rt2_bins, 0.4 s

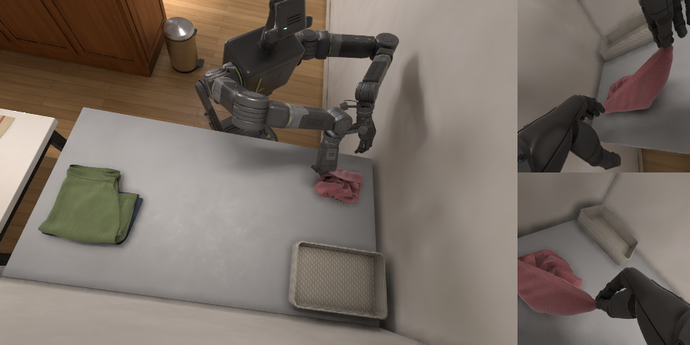R 531 -41 171, -12 7 -99, 84 -53 -14, 0, tips 17 43 125, 22 52 126, 7 50 126, -12 47 122, -27 49 110. L 508 170 141, 0 -1 -100, -98 21 0, 81, tips 15 1 124, 21 -95 125, 4 -95 125, -12 -95 122, -28 -96 107. Base. Camera 643 -552 1039, -24 30 -92, 56 82 12

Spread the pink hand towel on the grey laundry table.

0 127 128 129 128 128 128 255 128 128 128 128 128 128 128 128 128 128 128 128 128 128 128 127 128 129 128 128 128 40 128 128 128 128 128 128 128 128 128 128 128 128 128 128 128 98 140 93
